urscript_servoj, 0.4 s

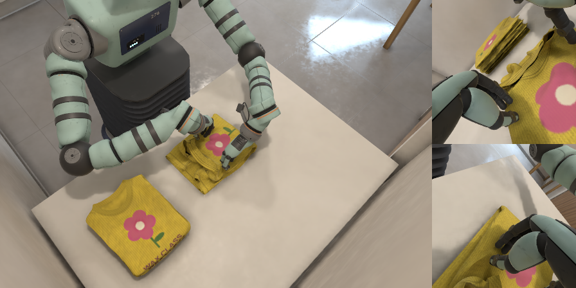R joints 71 49 -55 114 106 -84 8, 442 -52 42, 0 -14 -99, 0 99 -14, 12, tips 13 27 105, 18 51 105, 4 51 105. L joints 67 17 -31 75 97 -89 -14, 570 -51 40, 2 -14 -99, -7 99 -14, 13, tips 13 -26 105, 18 -52 105, 4 -52 105. Torso joints 157. Base. Camera 861 -428 996, -33 36 -87, 69 73 4
servoj([1.2308, 0.8476, -0.9527, 1.9824, 1.8551, -1.4675, 0.1357]) # right
rq_move(218) # right
set_thumb([0.013, 0.027, 0.105]) # right
set_index([0.018, 0.051, 0.105]) # right
set_middle([0.004, 0.051, 0.105]) # right
servoj([1.1747, 0.3018, -0.5330, 1.3007, 1.6889, -1.5473, -0.2468]) # left
rq_move(212) # left
set_thumb([0.013, -0.026, 0.105]) # left
set_index([0.018, -0.052, 0.105]) # left
set_middle([0.004, -0.052, 0.105]) # left
set_torso([0.157])
set_base([0.000, 0.000, 0.0000])

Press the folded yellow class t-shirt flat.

servoj([1.2231, 0.8442, -0.9546, 1.9790, 1.8459, -1.4635, 0.1293]) # right
rq_move(216) # right
set_index([0.018, 0.052, 0.105]) # right
set_middle([0.004, 0.052, 0.105]) # right
servoj([1.1681, 0.2982, -0.5353, 1.2992, 1.6806, -1.5401, -0.2538]) # left
rq_move(213) # left
set_base([0.000, 0.000, 0.0004])
